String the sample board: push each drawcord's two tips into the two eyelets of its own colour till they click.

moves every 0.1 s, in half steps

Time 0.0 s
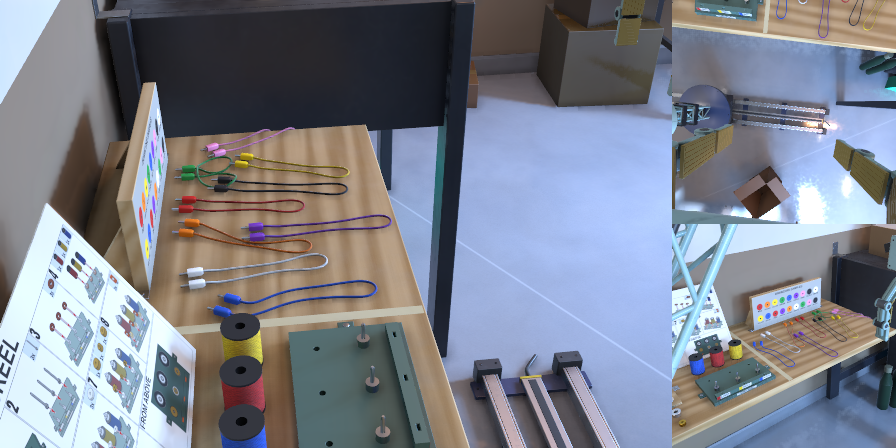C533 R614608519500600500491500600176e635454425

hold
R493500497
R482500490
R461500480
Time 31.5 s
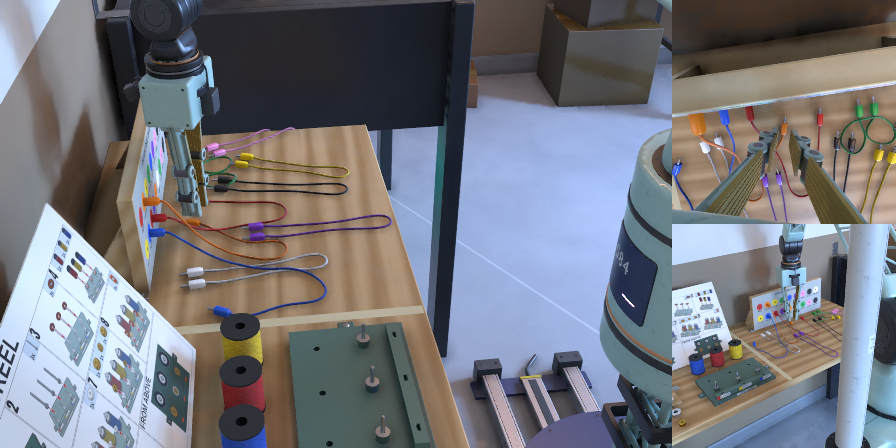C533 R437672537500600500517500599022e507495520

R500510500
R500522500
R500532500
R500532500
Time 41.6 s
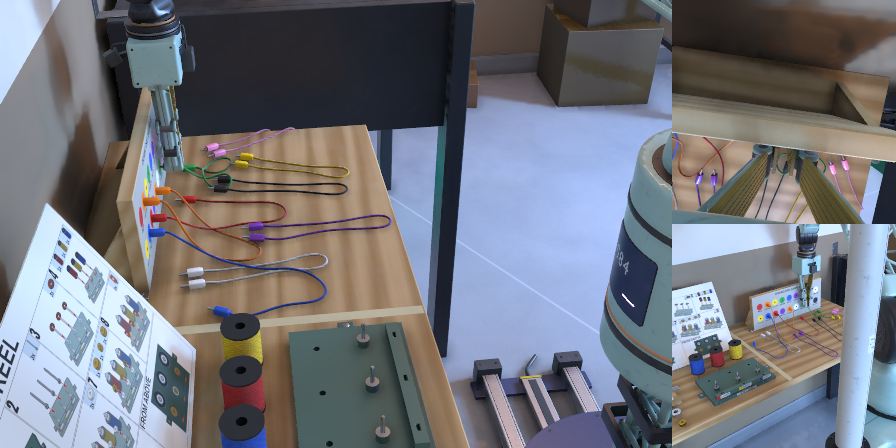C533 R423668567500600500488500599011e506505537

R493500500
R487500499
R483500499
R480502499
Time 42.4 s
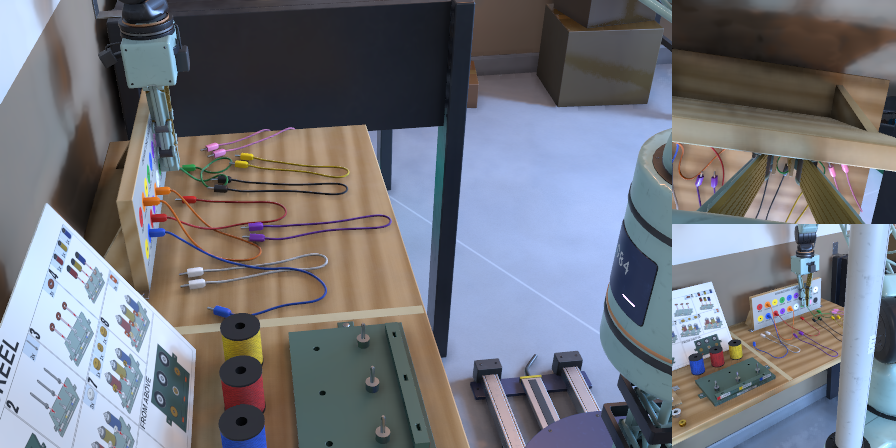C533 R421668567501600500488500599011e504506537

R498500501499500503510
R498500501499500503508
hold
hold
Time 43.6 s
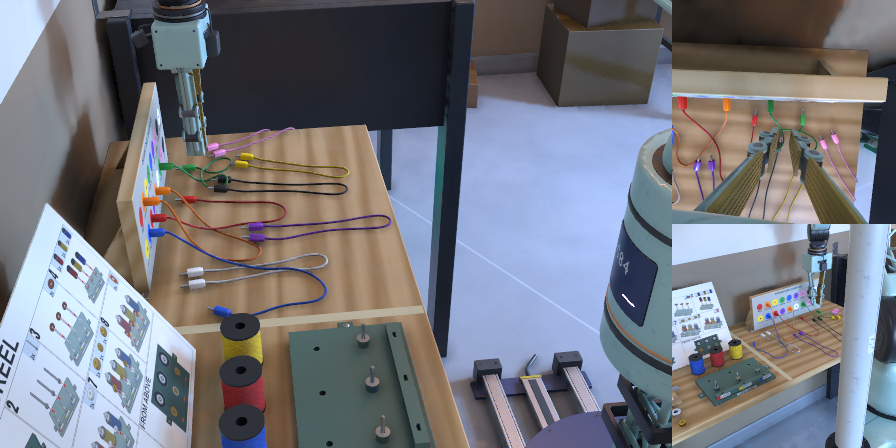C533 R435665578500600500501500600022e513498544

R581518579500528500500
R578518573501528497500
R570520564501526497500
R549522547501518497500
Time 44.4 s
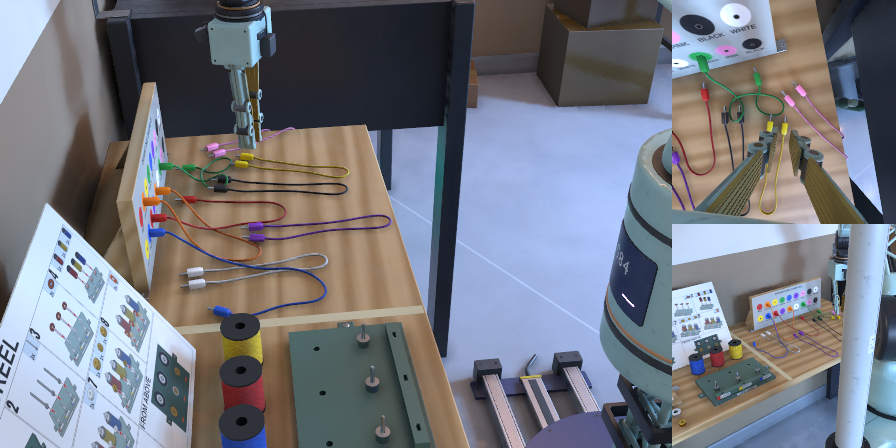C533 R455672597500600499524501597022e521497558

hold
hold
hold
R500510500
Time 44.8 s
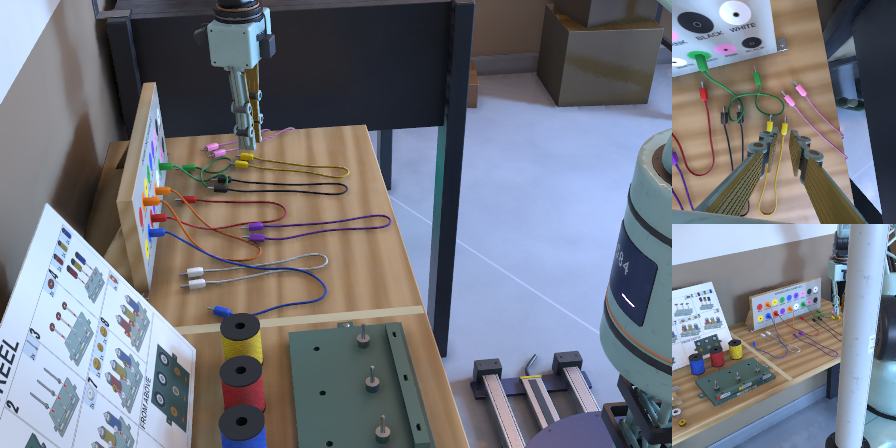C533 R455672597500600500524500597022e520498558

R500522500
R500532500500502500500
R500532500
R500524500
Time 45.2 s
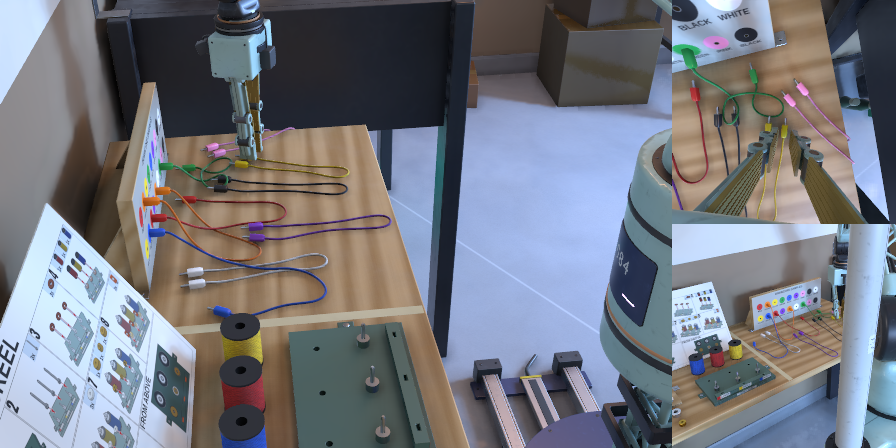C533 R455679597500600500525500597022e518501559

R500516500
R500506500
hold
hold
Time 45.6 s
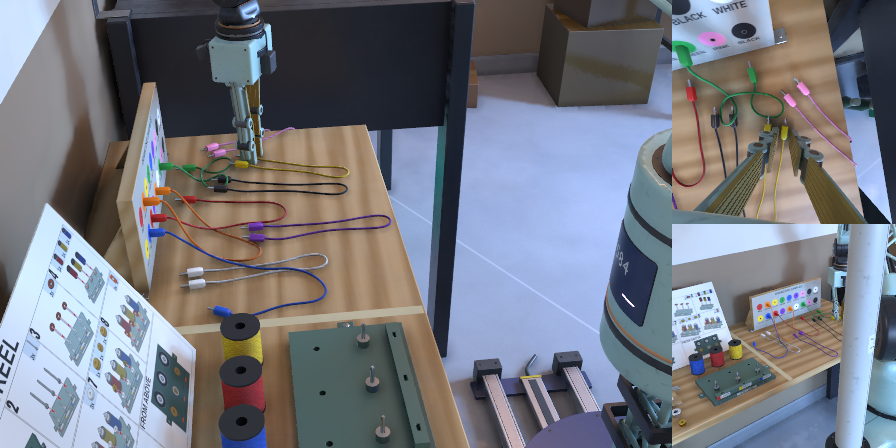C533 R455680597500600500525500597022e518503560

R500500500501500502478
hold
hold
hold
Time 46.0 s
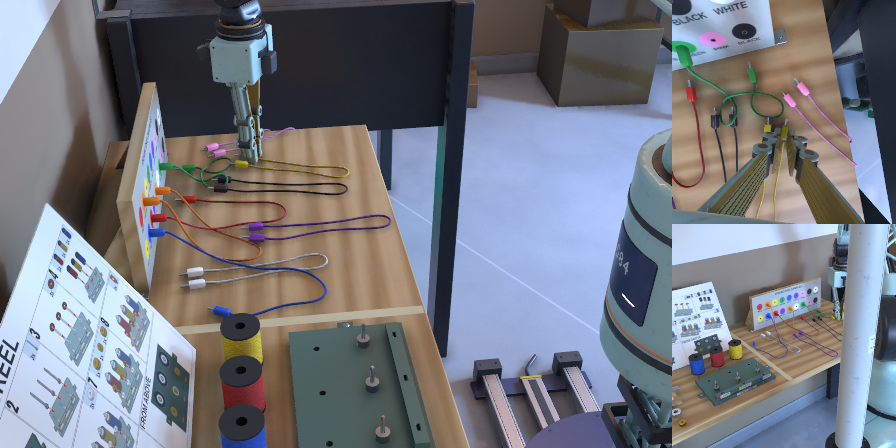C533 R455680597499600500525500597011e518502560

hold
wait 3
R500488500
R500476493
R496460472499496498500
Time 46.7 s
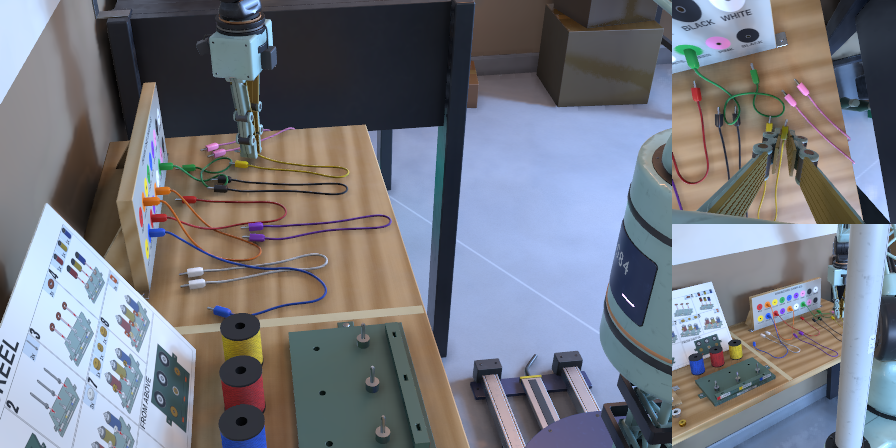C533 R455678596499600500525500597011e519500559

R490454447501494497500
R485454422501492497500
R482460405499490498500
R482466398499488498500
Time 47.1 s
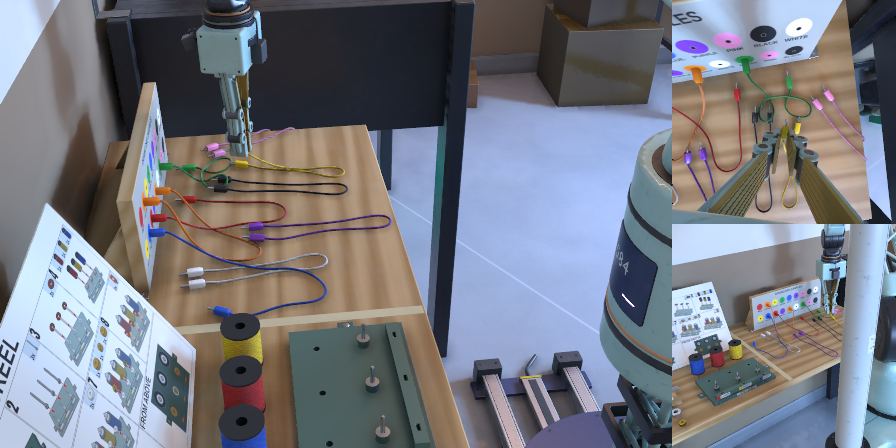C533 R452669582499600501520499598011e519492548

R481464396499488498500
R481464396497488499500
R481464396497488499500
R481466396496488500500
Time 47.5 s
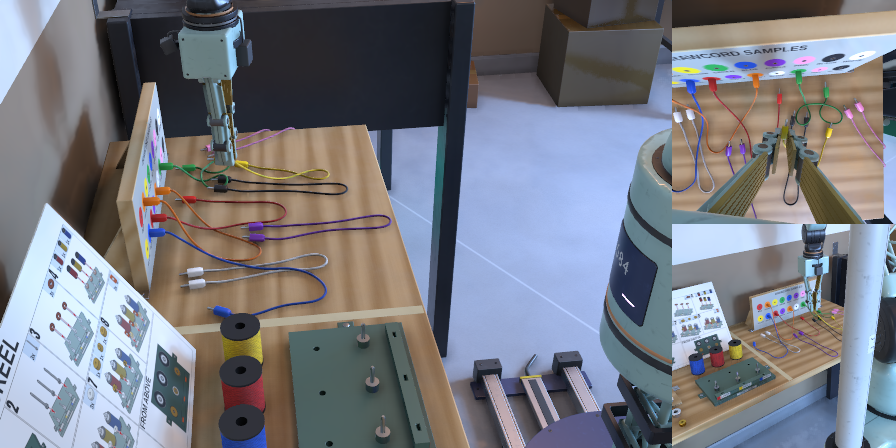C533 R448660557500600502510498600011e519485533

R480464394497488499500
R481466396496488498500
R481466396496488498500
R481466396497488499500
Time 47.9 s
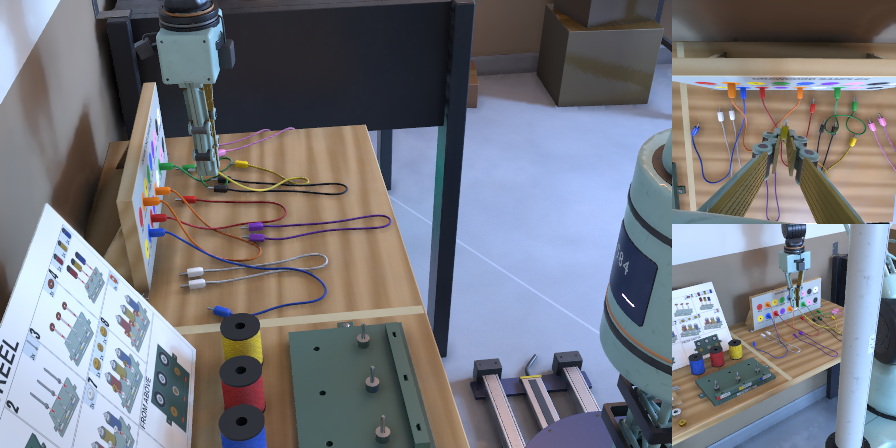C533 R445654538500600502502498600011e519480518

R481466396497488499500
R482466398497488499500
R483468399496488500500
R483476406496490500500
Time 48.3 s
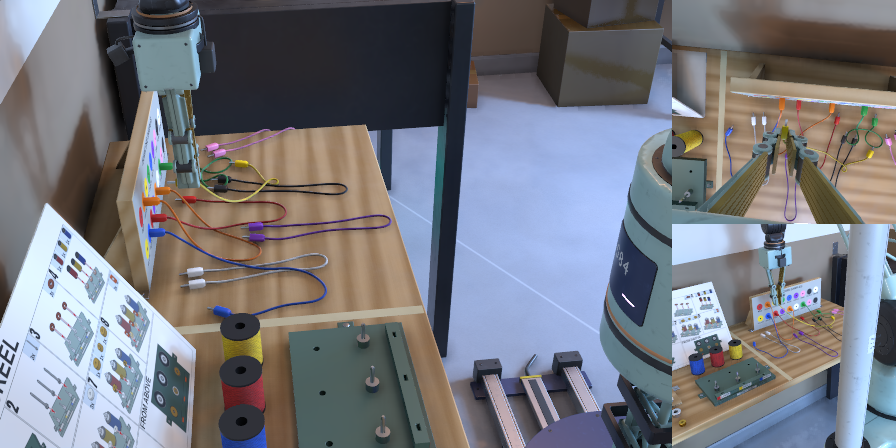C533 R440646514500600502492498600011e521476505

R484486420497490499500
R487512442
R489536464
R492554484496498500500
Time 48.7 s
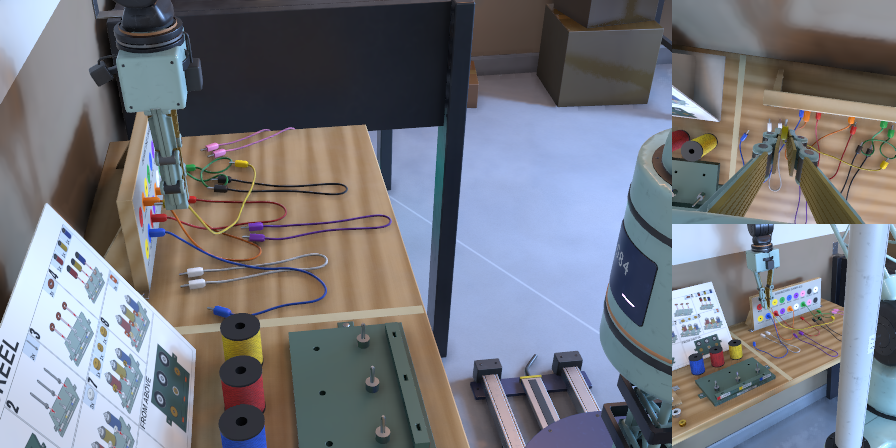C533 R438650503501600501489499599011e518477497

R497560495
R498560501
R497558502
R496554500
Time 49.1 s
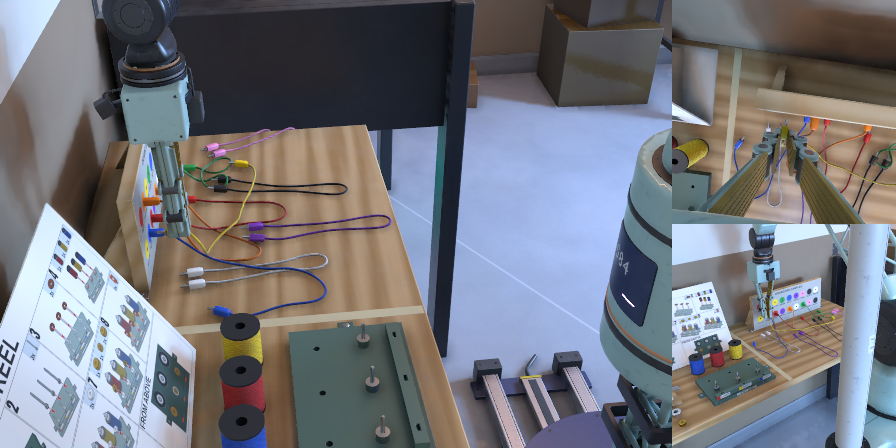C533 R437662503501600500488500599011e512485498

R494548499
R491532497
R484516498
R480504499
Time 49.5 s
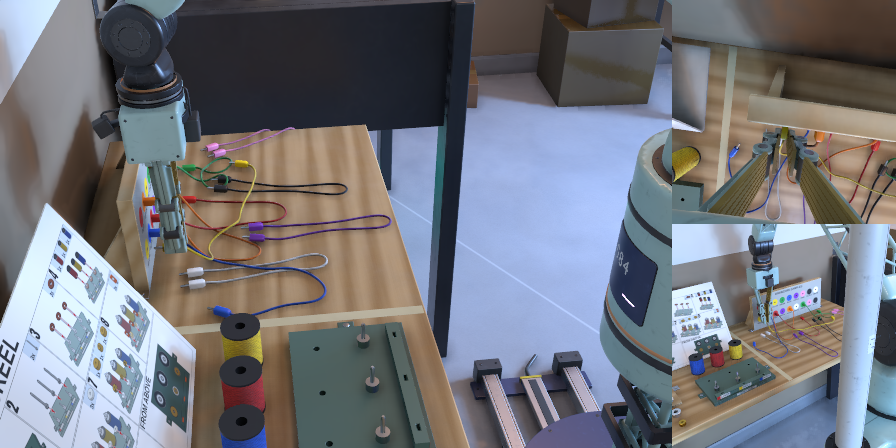C533 R435668502500600500488500599011e507490498

R479502497
R479500497
R484500498
R490500499
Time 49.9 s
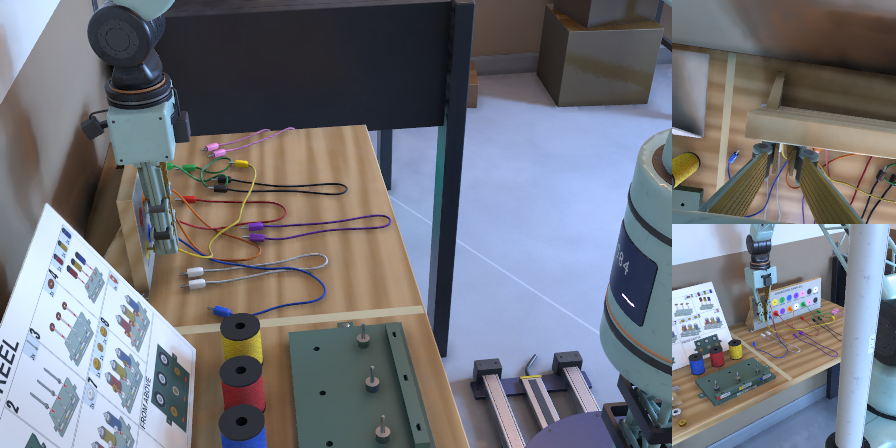C533 R432668502501600500488500599011e506492497

hold
hold
hold
R493500500
